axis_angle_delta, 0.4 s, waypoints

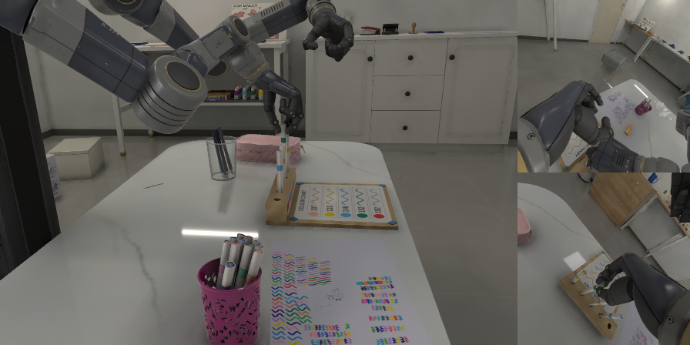R 444 227 168, 1 0 -100, 94 34 1, 4, tips 15 36 124, 24 54 126, 6 57 125, -10 43 56, -22 42 51. L 529 203 338, -40 -74 -55, -90 42 10, 14, tips 17 -27 106, 17 -67 107, 6 -43 74, -10 -40 66, -22 -38 59. Base. Camera 550 -766 404, -16 93 -33, 99 15 -3

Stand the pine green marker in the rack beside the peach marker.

right position: 0.0 0.0 -0.5; rotation: -0.98 0.07 0.16 0.2; gripper: 0.0; thumb: 0.0 0.6 -0.2; index: -0.1 -0.2 -0.1; middle: 0.0 -0.5 -0.2; ring: 0.0 -0.1 0.0; little: 0.1 0.0 0.0
left position: 0.0 0.0 0.0; rotation: 0.14 -0.09 0.99 0.5; gripper: 1.5; thumb: 0.0 0.0 0.0; index: 0.0 0.0 0.1; middle: 0.0 0.0 -0.1; ring: 0.0 0.0 -0.1; little: 0.0 0.0 0.0
base: 0.0 0.1 0.0
